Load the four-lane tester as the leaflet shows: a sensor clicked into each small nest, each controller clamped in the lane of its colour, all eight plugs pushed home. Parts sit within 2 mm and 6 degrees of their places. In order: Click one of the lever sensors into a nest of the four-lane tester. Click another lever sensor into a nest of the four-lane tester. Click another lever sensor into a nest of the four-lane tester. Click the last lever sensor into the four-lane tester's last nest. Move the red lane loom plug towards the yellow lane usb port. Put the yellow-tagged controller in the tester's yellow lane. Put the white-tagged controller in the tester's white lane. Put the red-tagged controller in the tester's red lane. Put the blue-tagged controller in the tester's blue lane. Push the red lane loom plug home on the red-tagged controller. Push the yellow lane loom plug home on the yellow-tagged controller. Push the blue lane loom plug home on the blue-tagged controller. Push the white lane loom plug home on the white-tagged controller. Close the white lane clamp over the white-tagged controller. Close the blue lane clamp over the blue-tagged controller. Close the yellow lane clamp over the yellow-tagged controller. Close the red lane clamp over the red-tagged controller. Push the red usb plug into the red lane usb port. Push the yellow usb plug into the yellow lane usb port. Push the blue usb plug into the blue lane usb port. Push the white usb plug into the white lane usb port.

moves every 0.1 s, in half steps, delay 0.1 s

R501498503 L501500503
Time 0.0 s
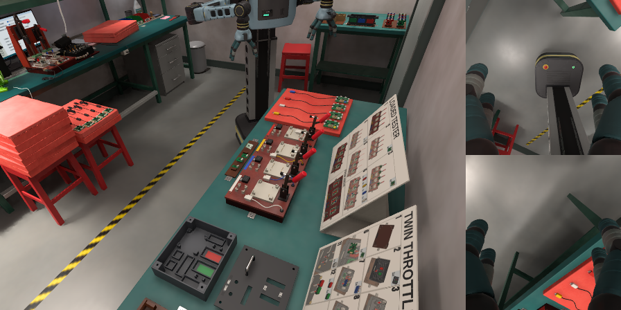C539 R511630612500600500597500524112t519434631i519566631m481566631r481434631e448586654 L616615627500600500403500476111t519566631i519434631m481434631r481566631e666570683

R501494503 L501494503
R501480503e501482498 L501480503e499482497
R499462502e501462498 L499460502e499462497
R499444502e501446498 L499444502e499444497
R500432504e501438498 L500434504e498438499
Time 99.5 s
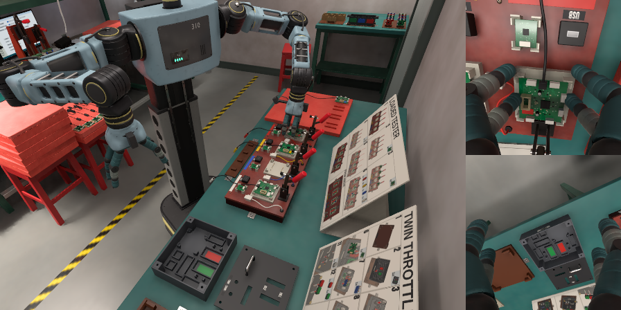C539 R436613377500600500579500562112t519434631i519566631m481566631r481434631e367568408 L554662482491600496539507592059t519538631i519462631m481467631r481533631e563583557

Lm500504499r500496500
Lr500497500
Lm500503500r500498500
Lm500502500r500499500
Lm500501500
Lm500500501r500500501
Lm500499501r500501501
hold
Lm500499500r500502500
Lm500498500r500503500
Lm500498500
Lm500498500r500503500
Lm500498500
Lr500503500
Lr500501500
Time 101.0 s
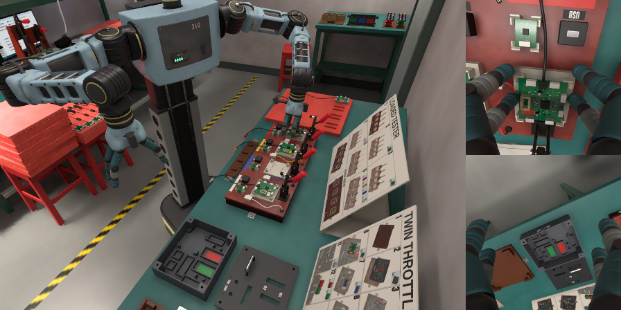C539 R436613377500600500579500562112t519434631i519566631m481566631r481434631e367568409 L554663482491599496539507592059t519538631i519462631m481462631r481539631e563583557

hold
L499488502
L499468502
L488444508
L468424519
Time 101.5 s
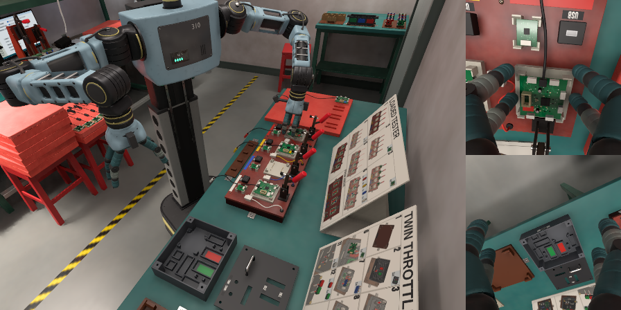C539 R436613377500600500579500562112t519434631i519566631m481566631r481434631e367568409 L554659482491599496539508592059t519538631i519462631m481462631r481539631e563581558

L467422545503500497500
L483432579506500492500
L515454606507502488500
L548476621505502487500
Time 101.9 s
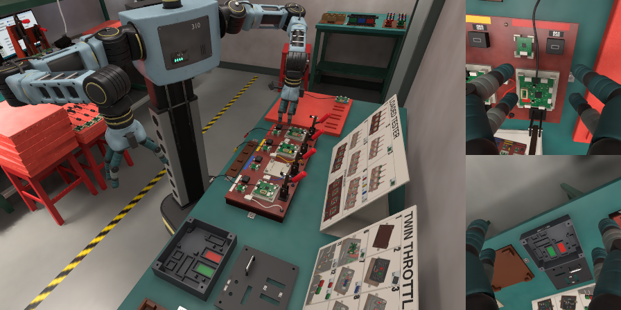C539 R436614377500600500579500562112t519434631i519566631m481566631r481434631e367568409 L551648492495600497539505592059t519538631i519462631m481462631r481539631e560574568

L576494620504502491500
L596504613502500494500
L608508605
L615508599501498498500e461470547
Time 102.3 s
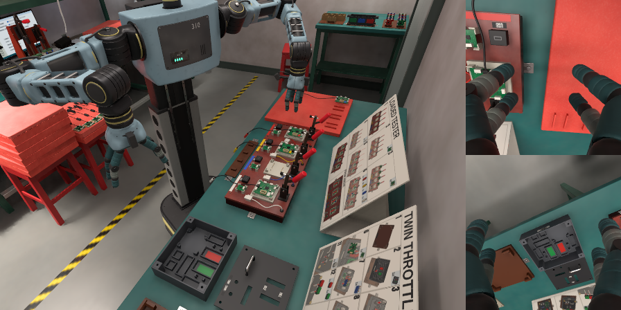C539 R436613377500600500579500562112t519434631i519566631m481566631r481434631e367568408 L562647508499600498540502592059t519538631i519462631m481462631r481539631e554566579

L618510596
L619510594498498499500
L619510594498498499500
L621510595498498499500
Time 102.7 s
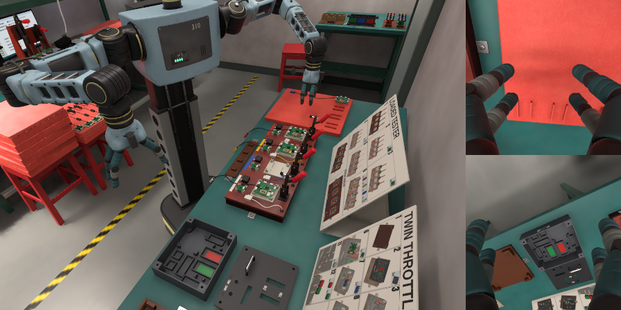C539 R436613377500600500579500562112t519434631i519566631m481566631r481434631e367568408 L584649525498600497539503592059t519538631i519462631m481462631r481539631e548562585

L619510594498498499500
L620512592
L620512592498498499500
L620512592
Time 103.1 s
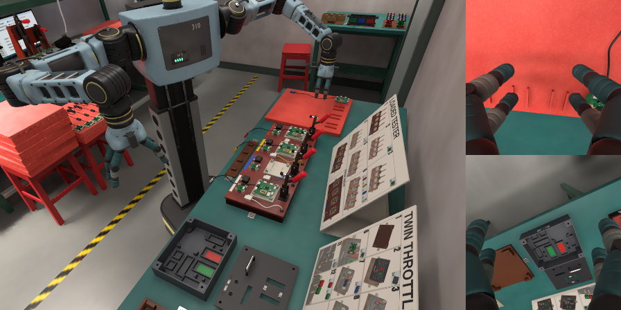C539 R436613377500600500579500562112t519434631i519566631m481566631r481434631e367568408 L603651539498600496538505592059t519538631i519462631m481462631r481539631e550563584

L617514589498498499500
L611520587
L592532570499498497500
L559546546
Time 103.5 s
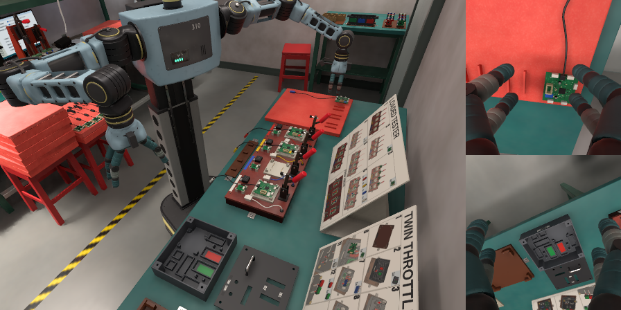C539 R436613377500600500579500562112t519434631i519566631m481566631r481434631e367568408 L621654553497600494538506592059t519538631i519462631m481462631r481539631e556569576

L530546523
hold
hold
L498504499
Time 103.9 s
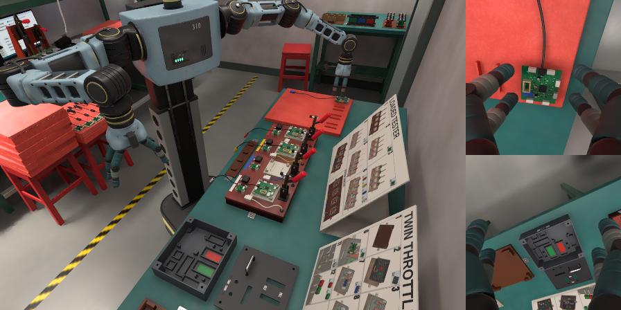C539 R436613377500600500579500562112t519434631i519566631m481566631r481434631e367568408 L625660556498600494537506593059t519538631i519462631m481462631r481539631e558573572

hold
hold
hold
hold
hold
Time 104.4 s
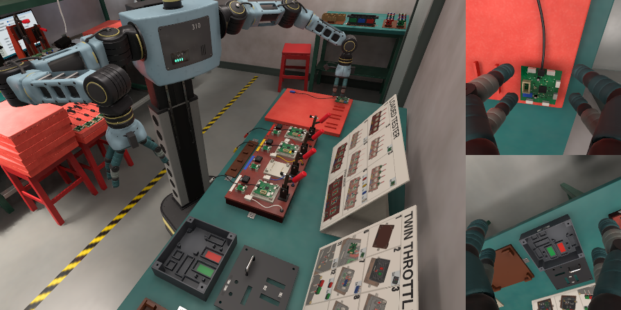C539 R436613377500600500579500562112t519434631i519566631m481566631r481434631e367568408 L625660556498600495537505593059t519538631i519462631m481462631r481539631e558573572

L496498498
hold
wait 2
L496516498500502500500
L495532496500504500500
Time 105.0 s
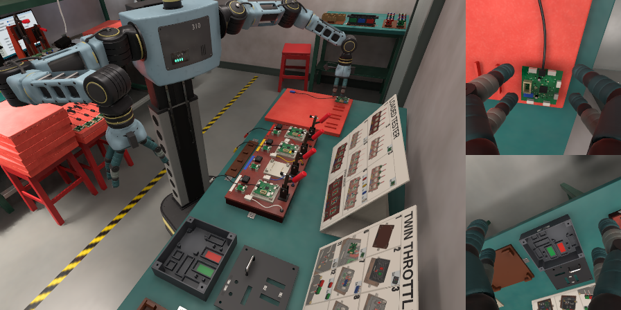C539 R436613377500600500579500562112t519434631i519566631m481566631r481434631e367568408 L625660555498600495537505593059t519538631i519462631m481462631r481539631e558573572

L493544495
L495542496
L496530498
hold
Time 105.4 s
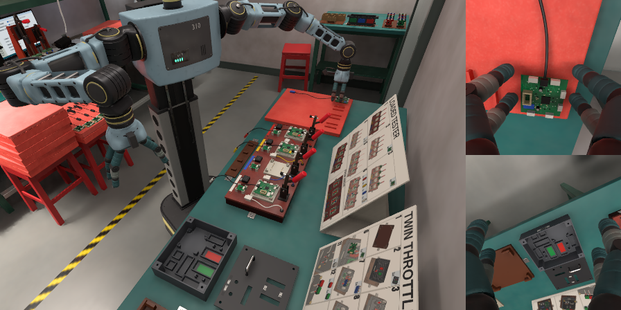C539 R436613377500600500579500562112t519434631i519566631m481566631r481434631e367568408 L625668555498600495539506592059t519538631i519462631m481462631r481539631e559577569

hold
hold
hold
Lt500495500i500505500m500505500r500495500
hold
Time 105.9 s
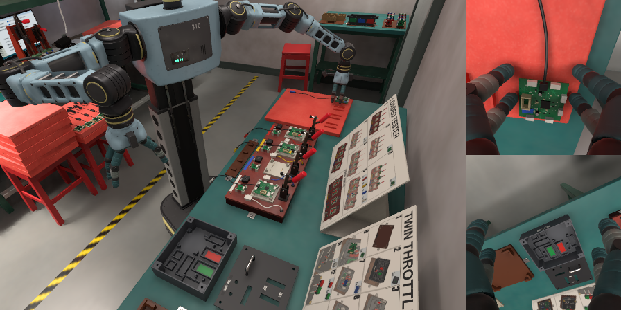C539 R436613377500600500579500562112t519434631i519566631m481566631r481434631e367568408 L625668555498600495539505592058t519537631i519462631m481463631r481538631e559577569

Lt500495500i500505500m500505500
Lt500499500i500501500m500501500r500499500
Lt500495500i500508499m500509499r500491499
hold
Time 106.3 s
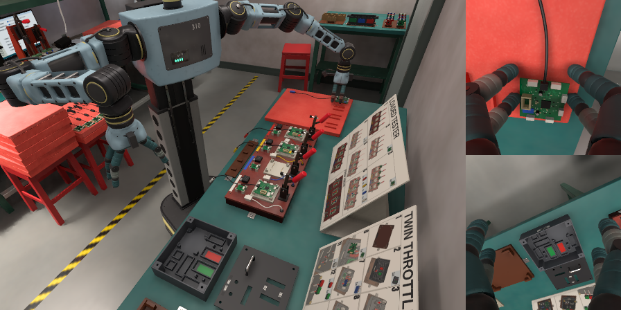C539 R436613377500600500579500562112t519434631i519566631m481566631r481434631e367568408 L625668555498600495539505592048t519532631i519467631m481466631r481535631e559577569

Lt500494499i500509498m500510498r500490498
Lt500502500i500498500m500502500r500498500
Lr500497500
hold
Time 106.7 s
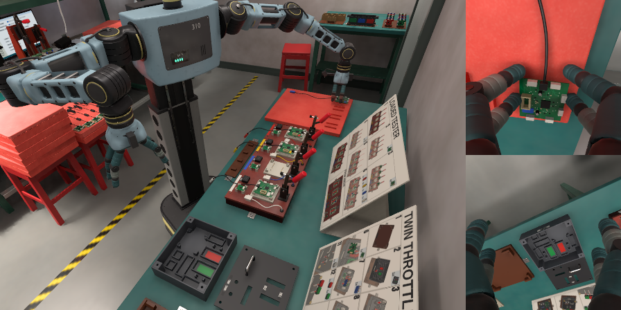C539 R436613377500600500579500562112t519434631i519566631m481566631r481434631e367568408 L625668555498600495539505592042t519530631i519471630m481467631r481534631e559577569

Lm500503500
Lr500496499
L497496501m500504500r500495499
L494476500
L489450500500498500500r500495499
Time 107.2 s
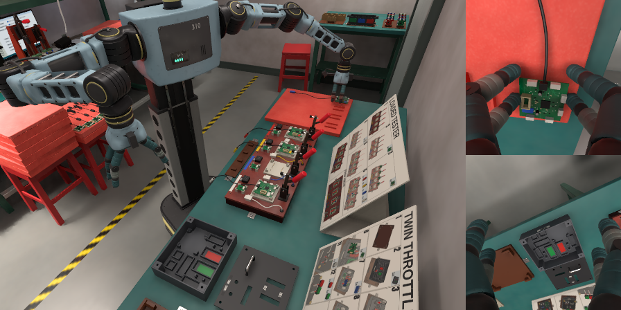C539 R436613377500600500579500562112t519434631i519566631m481566631r481434631e367568408 L625668555498600495539505592046t519531631i519469631m481467631r481534631e559577569

L473418493500496500500m500505499r500495499
L453396487r500494499
L432386476501498503500m500506499r500494500
L417384470e445442570
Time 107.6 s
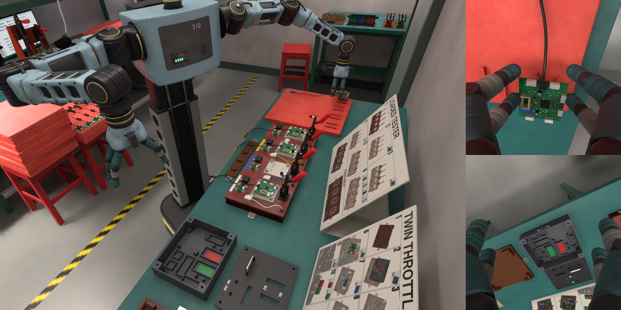C539 R436613377500600500579500562112t519434631i519566631m481566631r481434631e367568408 L621656553498600495537505593046t519532631i519469631m481466631r481533631e554567579

L409386465m500507499
L403390462
L401392462500500504500r500493499
L401392462m500508499
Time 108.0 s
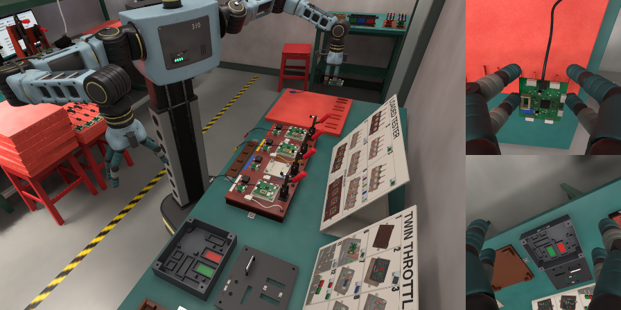C539 R436613377500600500579500562112t519434631i519566631m481566631r481434631e367568408 L607638548498600496537505593046t519532631i519469631m481467631r481533631e544559589

L401392462
L401392462500500504500
L400394459m500508499r500492499
L400398453500500506500m500509499e469492518
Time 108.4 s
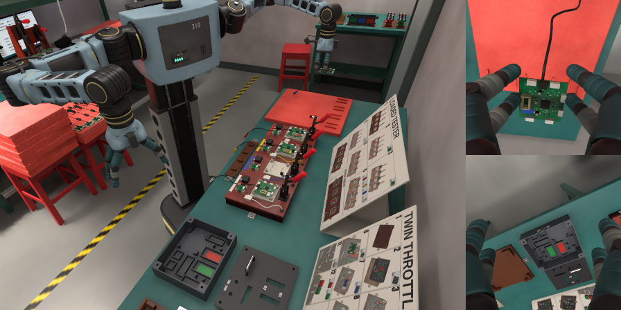C539 R436613377500600500579500562112t519434631i519566631m481566631r481434631e367568408 L591621541498600496537504593046t519532631i519469631m481467631r481533631e535554594

L398412439501500507500e485500511
L398428426501500507500
L402450408501500507500m500509499r500491499
L404468396501500507500
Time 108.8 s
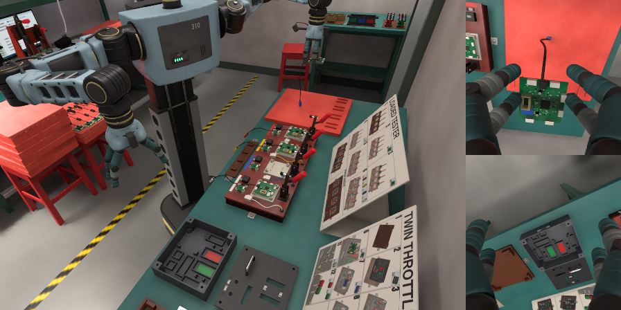C539 R436613377500600500579500562112t519434631i519566631m481566631r481434631e367568408 L576607532496600497537504593046t519532631i519469631m481467631r481533631e535554595

L408482387501500507500
L409492380501500509500m500510498r500490498
L409496379501500509500
L409498379501500509500
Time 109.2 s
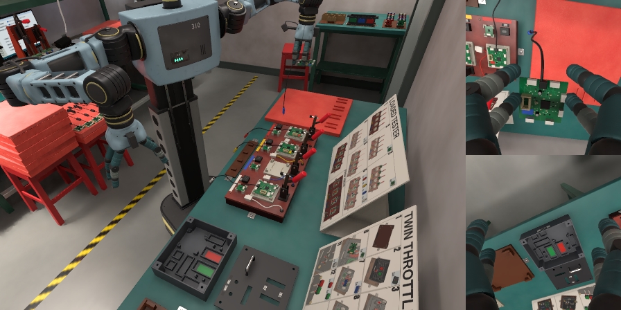C539 R436613377500600500579500562112t519434631i519566631m481566631r481434631e367568408 L563604516493600499536504593046t519532631i519469631m481467631r481533631e543557589

L409498379501502507500
L411498379501502507500
L409498379501500507500m500511498r500489498e574564345
L412498377500500506500
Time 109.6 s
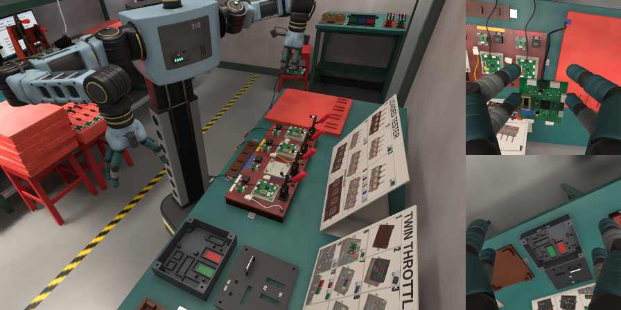C539 R436613377500600500579500562112t519434631i519566631m481566631r481434631e367568408 L548604494489599501537503593046t519532631i519469631m481467631r481533631e562570565

L409498379500500506500
L409498379500500506500e523520339
L409498380501500507500e509498341
L408498382501500507500r500488498e497484350
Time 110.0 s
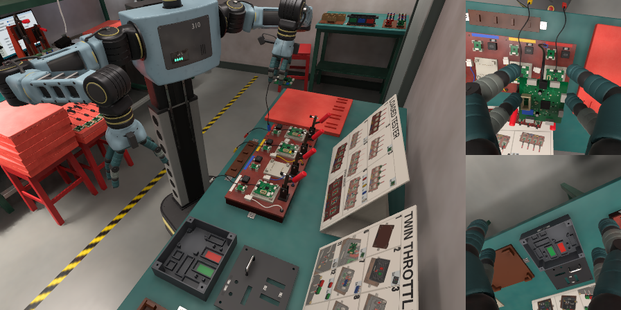C539 R436613377500600500579500562112t519434631i519566631m481566631r481434631e367568409 L536604477486599502536503593046t519532631i519469631m481468631r481533631e567575545

L402500391503500510500m500512498e483488357
L392504404505500515500e471496365
L379510427509500521500
L367518450510500528500r500487498
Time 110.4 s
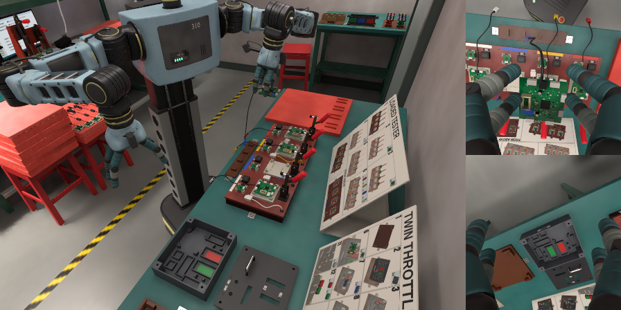C539 R436614377500600500579500562112t519434631i519566631m481566631r481434631e366568409 L518604457480598505536502593046t519532631i519469631m481468631r481533631e564573516

L361522469512500533500
L363532481515500537500m500513498
L382558488515500537500
L409588491514500534500
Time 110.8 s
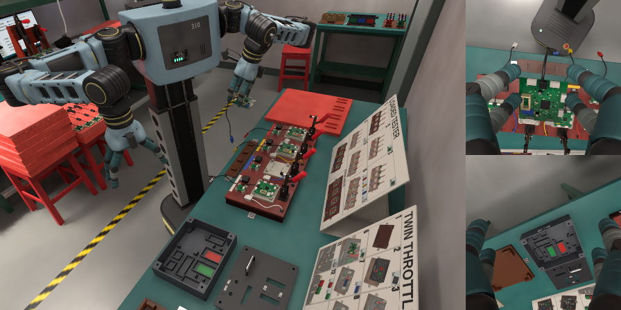C539 R436614377500600500579500562112t519434631i519566631m481566631r481434631e366568409 L496608452465593513536501593046t519532631i519469631m481468631r481533631e557579504

L449618492510498528500
L491630490506498518500r500486497
L536626480498498499500
L569612468490500483500m500514498
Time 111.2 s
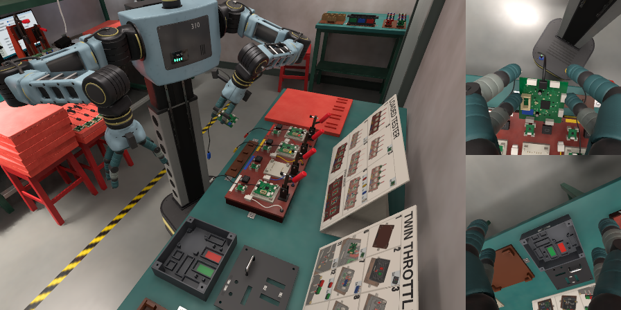C539 R436614377500600500579500562112t519434631i519566631m481566631r481434631e366568409 L487623450453586519536499593046t519532631i519469631m481468631r481532631e554588503

L593596458482500469500
L604586452477500460500
L612580449477500456500
L614576449475500455500
